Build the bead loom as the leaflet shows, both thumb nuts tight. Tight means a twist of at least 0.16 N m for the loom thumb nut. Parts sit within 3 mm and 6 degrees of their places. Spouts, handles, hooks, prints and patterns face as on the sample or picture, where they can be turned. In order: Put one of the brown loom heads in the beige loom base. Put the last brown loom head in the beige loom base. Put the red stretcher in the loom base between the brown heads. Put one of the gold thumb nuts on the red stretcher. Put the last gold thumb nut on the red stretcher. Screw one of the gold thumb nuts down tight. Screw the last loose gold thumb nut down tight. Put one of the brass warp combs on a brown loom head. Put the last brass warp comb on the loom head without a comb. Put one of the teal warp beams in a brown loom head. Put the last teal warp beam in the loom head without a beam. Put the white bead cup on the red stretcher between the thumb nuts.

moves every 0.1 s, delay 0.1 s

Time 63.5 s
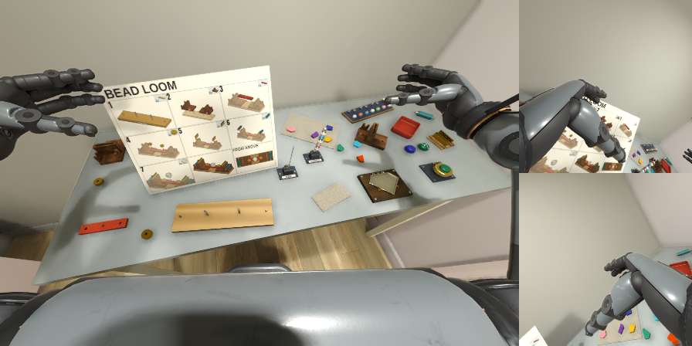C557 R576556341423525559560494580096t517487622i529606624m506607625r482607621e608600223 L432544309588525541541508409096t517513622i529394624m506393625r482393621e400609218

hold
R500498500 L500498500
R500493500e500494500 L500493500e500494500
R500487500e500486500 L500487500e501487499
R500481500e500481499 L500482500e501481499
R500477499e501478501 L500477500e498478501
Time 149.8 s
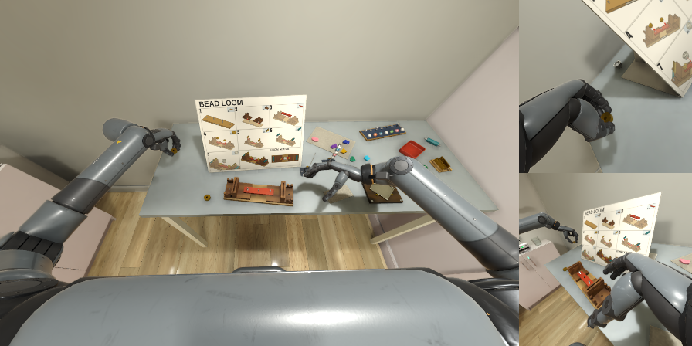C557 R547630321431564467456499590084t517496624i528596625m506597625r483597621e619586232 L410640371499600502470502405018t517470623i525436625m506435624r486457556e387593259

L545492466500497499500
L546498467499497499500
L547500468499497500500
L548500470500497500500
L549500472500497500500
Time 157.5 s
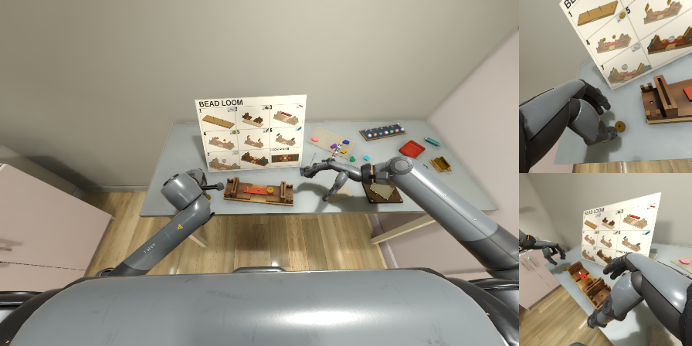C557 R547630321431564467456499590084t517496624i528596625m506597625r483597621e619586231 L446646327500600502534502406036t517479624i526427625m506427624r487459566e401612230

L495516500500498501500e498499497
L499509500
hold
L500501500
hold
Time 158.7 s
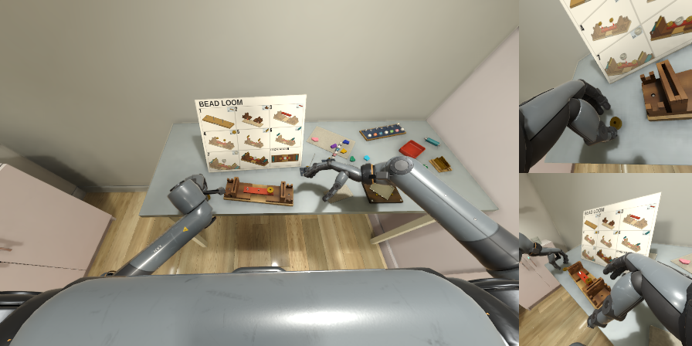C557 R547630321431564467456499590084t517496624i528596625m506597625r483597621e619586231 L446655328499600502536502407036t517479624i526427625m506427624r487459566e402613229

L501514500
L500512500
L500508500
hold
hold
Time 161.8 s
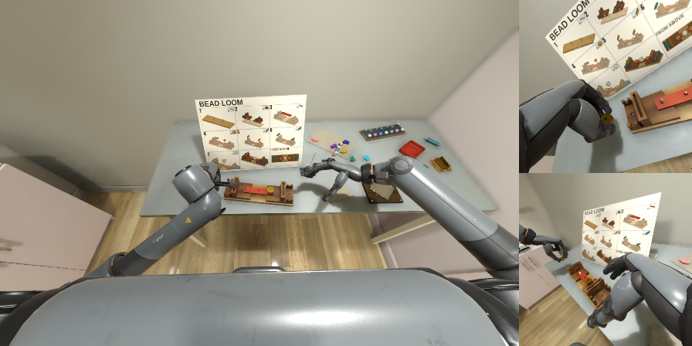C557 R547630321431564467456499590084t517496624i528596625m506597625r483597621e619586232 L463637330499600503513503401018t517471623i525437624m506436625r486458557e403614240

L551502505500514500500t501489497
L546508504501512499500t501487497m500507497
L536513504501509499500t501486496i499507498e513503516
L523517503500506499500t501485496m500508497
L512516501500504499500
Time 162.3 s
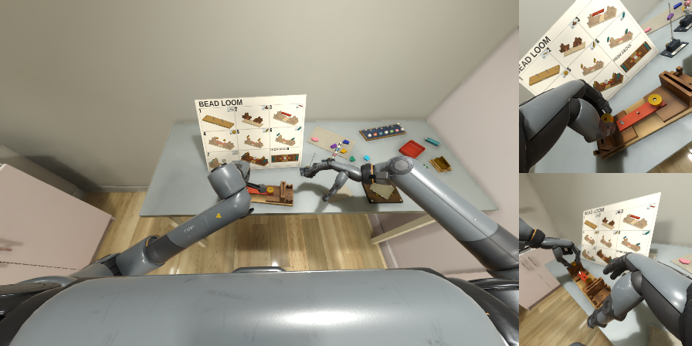C557 R547630321431564467456499590084t517496624i528596625m506597625r483597621e619586231 L487642332499600503490503401017t517471623i525438624m506436624r486458557e414617254

L504511500
L501505500
L500502500
hold
L499500500
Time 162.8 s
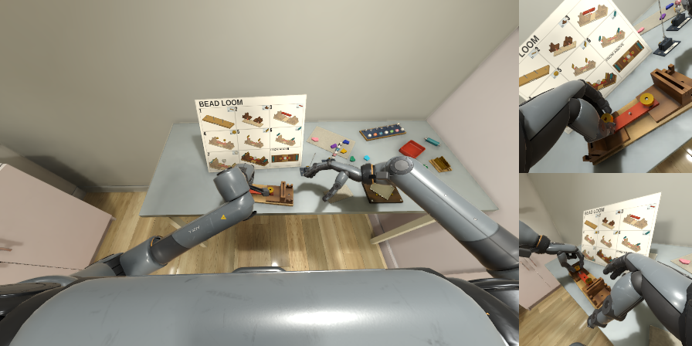C557 R547630321431564467456499590084t517496624i528596625m506597625r483597621e619586231 L489645332500600503489503401017t517471623i525438624m506436624r486458557e414617253

hold
hold
hold
L500501500
L500503500500500501500
L500505500
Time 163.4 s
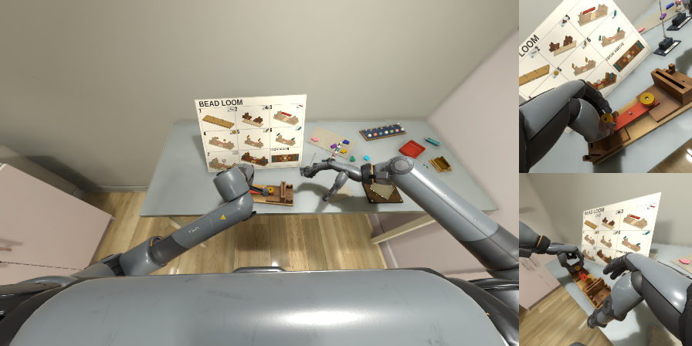C557 R547630321431564467456499590084t517496624i528596625m506597625r483597621e619586231 L488646332500600503489503401017t517471623i525438624m506436624r486458557e414617253

L500505500501500501500
L500505500
L499504500
L499504500
L500504500
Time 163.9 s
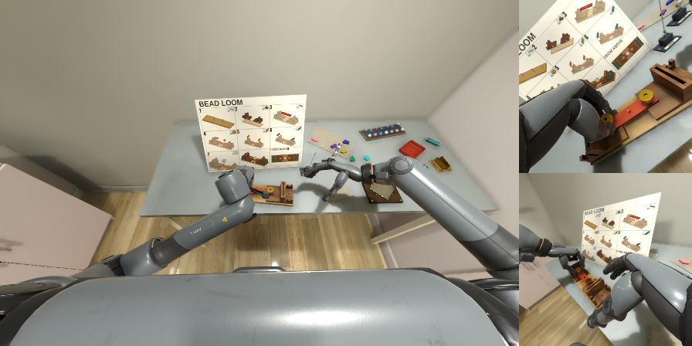C557 R547630321431564467456499590084t517496624i528596625m506597625r483597621e619586231 L488648333499600504488504401017t517471623i525438624m506436624r486458557e414618253

L500503500
L500503500
L500505500
L500506499
L500505499
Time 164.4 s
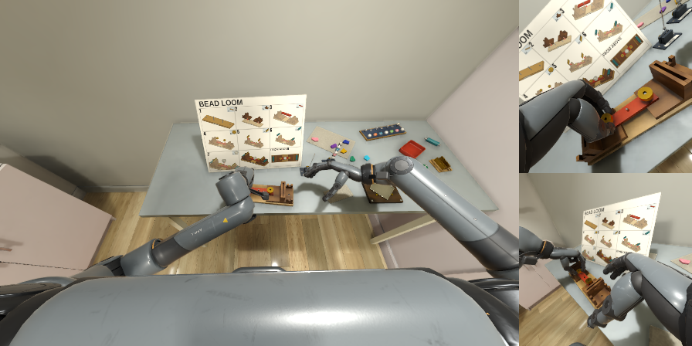C557 R547630321431564467456499590084t517496624i528596625m506597625r483597621e619586231 L488651333499600504489504401017t517471623i525438624m506436624r486458557e414618252

hold
L500500500
hold
Lt503485496
hold
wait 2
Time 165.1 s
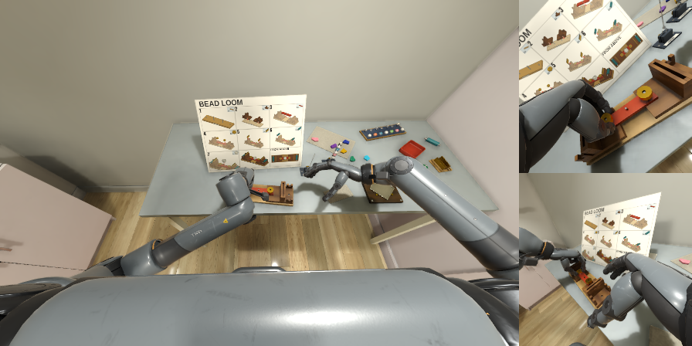C557 R547630321431564467456499590084t517496624i528596625m506597625r483597621e619586231 L488651333499600504488504401017t518471623i525438624m506436624r486458557e414618252

Lt502486496
Lt501493498i500503499m500504498
Lt500501500i500499500m500499500
hold
Lt500501500i500499500m500498500
Lt500502500i500498500m500498500
Lt500503500i500497500m500497500
Lt500507500i501491500m500493500r500501504
Li501493500r500502506
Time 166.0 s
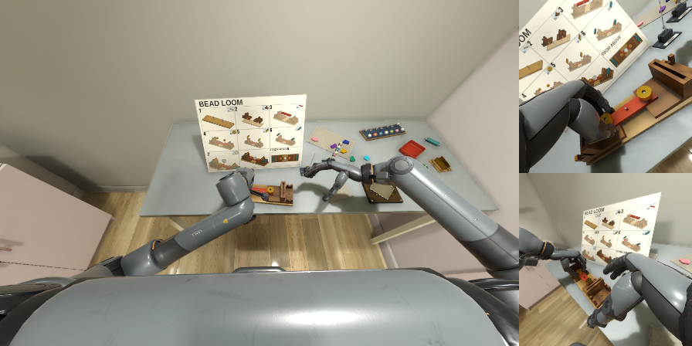C557 R547630321431564467456499590084t517496624i528596625m506597625r483597621e619586231 L488651333499600504488504401028t517476623i525432625m506430625r487458558e414618252

Lr500502507
Lm500499500r500501505
Lr500500503
Lr500500502
hold
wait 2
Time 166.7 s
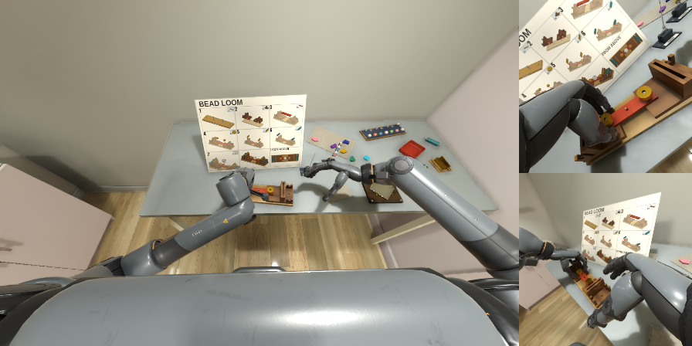C557 R547630321431564467456499590084t517496624i528596625m506597625r483597621e619586231 L488651333499600504488504401036t517480623i526427625m506427625r487460566e414618252

Rt500499500i500502500m500501500r500498500
Rt500496499i501505500m500503500r502478497
Rt500493499i501506500m500507500r504452479
Rt500493498i501506499m500508500r504452459
Rt500495499i500504499m500506500r502470456
Rr500490469
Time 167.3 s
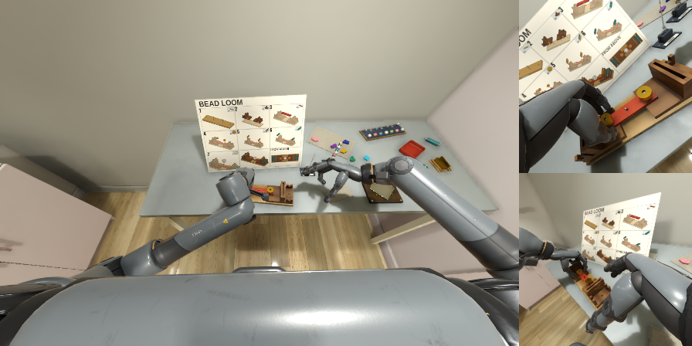C557 R547630321431564467456499590096t517488622i529605624m506606625r487542582e619586231 L488651333499600504488504401036t517480623i526427625m506427625r487460566e414618252

Rr500498486
Rm500501500r500499494
R499500500t500503501i500497501m500497500r500500497
R496501500500501500500t500508502i499491501m500491500
R492502501501503500500t500512502i499489501m500489500
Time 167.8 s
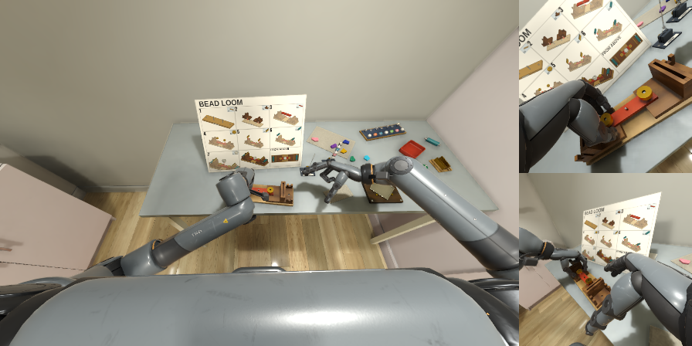C557 R547630321431564467457499590095t517491623i529601625m506603625r487540567e619586231 L488651333499600504488504401036t517480623i526427625m506427625r487460566e414618252

R488504503502505500500t500511501i499488500m500489500
R484505503503507500500t500511500i499489500m500488500
R482506503503508500500t500509500i499489500m500488500
R482506503503509500500t500509500i499489500m500488500
R483505503504510500500t500510500i499489500m500488500
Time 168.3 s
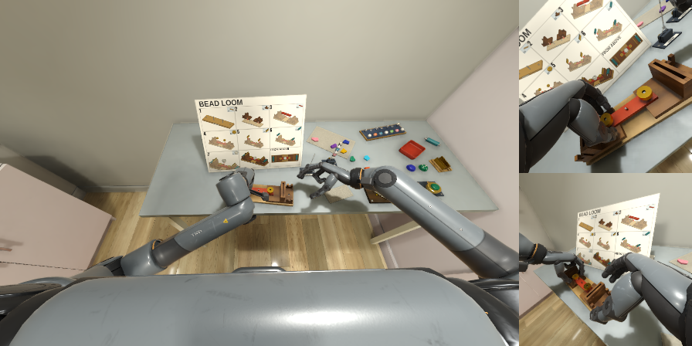C557 R539633323428565477467496594062t517506624i527584625m506585625r487540567e619587230 L488651333499600504488504401036t517480623i526427625m506427625r487460566e414618252

R484505502504510500500t500509500i499490500m500489500
R484505502504510500500t500509500i499494500m500495500
R483506502504510500500t500498500i500498500
R482506502505509500500t501509498i499493498m500493498r500500499
R482506503505509500500t500502500i500499500m500498500r500500501
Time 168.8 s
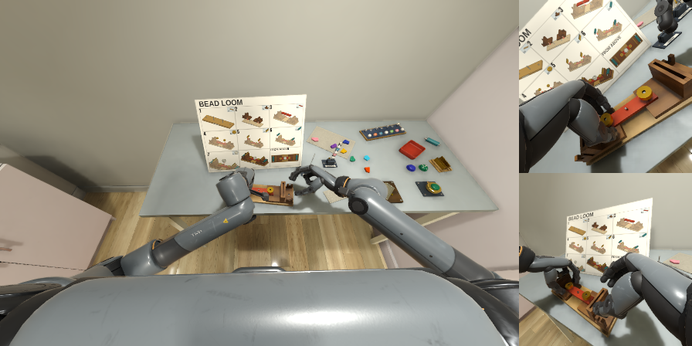C557 R529636325425566498486488598039t517517624i526572625m506573624r487540566e611597224 L488651333499600504488504401036t517480623i526427625m506427625r487460566e414618252

R483508503504509500500t500505500r500500501
R484509503503508499500t500509499i500497500m500497500r500500499
R489510502502506499500t500501500i500501500m500501500r500501500
R493509502m500501500
R497507501501501500500r500500501
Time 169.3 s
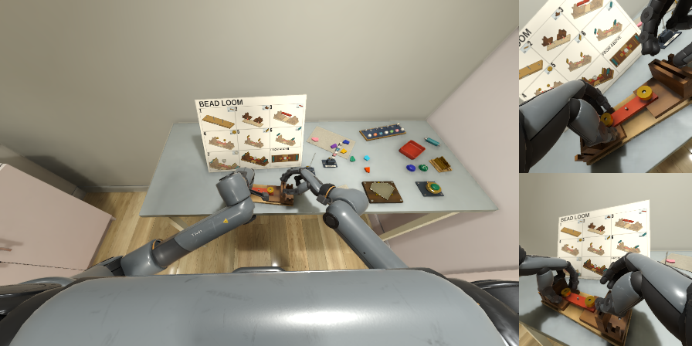C557 R522640327426566510498483599032t517523624i526571625m506571625r487541567e596610217 L488651333499600504488504401036t517480623i526427625m506427625r487460566e414618252

hold
R500502500
hold
hold
hold
hold
